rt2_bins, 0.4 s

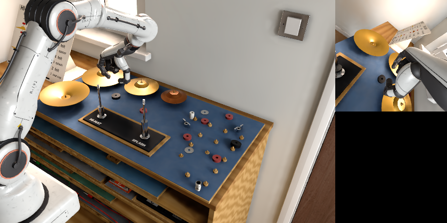R 659 174 92, 0 3 -100, -3 100 3, 26, tips 24 34 155, 24 99 156, 9 62 106, -14 57 93, -30 55 85. Base. Camera -180 -644 752, 68 45 -58, 56 -83 2

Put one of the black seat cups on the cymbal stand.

0 128 128 100 128 128 128 207 128 128 128 128 128 128 128 128 128 128 128 128 128 128 128 128 128 128
